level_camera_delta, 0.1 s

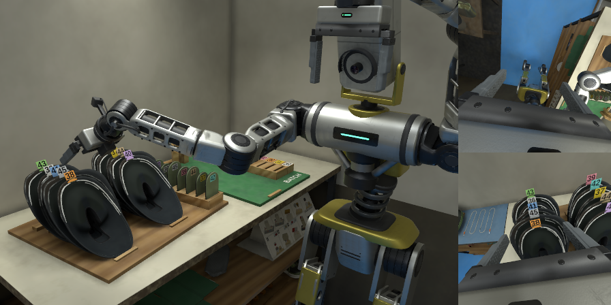R -392 349 1032, -66 62 42, 54 0 84, 110. L 206 97 703, 0 100 0, -77 0 64, 110. Base. Camera 628, 0 31 95, 100 -1 0

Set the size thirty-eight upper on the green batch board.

R490523507500500501462 L500500500
